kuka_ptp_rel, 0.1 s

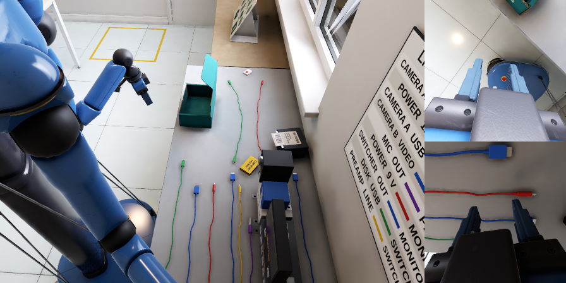R joints 71 8 99 4 -106 -52, 224 -592 821, 7 1 -100, -32 -95 -3, 53. L joints 21 -12 137 6 -111 -18, 363 300 916, 26 0 -97, 0 -100 0, 41. Torso joints 676. Base. Camera 202 -679 1720, 29 59 -75, 90 -44 1

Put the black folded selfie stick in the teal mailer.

R: PTP_REL {A1 2.17, A2 3.15, A3 -4.42, A4 -0.47, A5 0.97, A6 -1.58}
R: GRIP(56.1)
